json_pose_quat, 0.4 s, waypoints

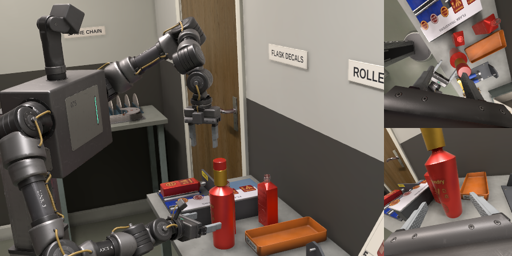R 503 29 997, 50 84 -21, 86 -51 0, 101. L 492 115 1236, 1 0 -100, 99 -14 1, 65. Base. Camera 911 -1372 1738, -28 92 -28, 96 27 -7
{"right": {"position": [0.503, 0.029, 0.997], "rotation": [0.314, -0.675, -0.384, -0.547], "gripper": 0.101}, "left": {"position": [0.492, 0.115, 1.236], "rotation": [0.004, 0.756, 0.655, 0.002], "gripper": 0.065}, "base": [0.000, 0.000, 0.000]}

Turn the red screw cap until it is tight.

{"right": {"position": [0.503, 0.027, 0.997], "rotation": [0.314, -0.674, -0.384, -0.547], "gripper": 0.102}, "left": {"position": [0.478, 0.120, 1.238], "rotation": [0.001, 0.755, 0.656, 0.000]}}
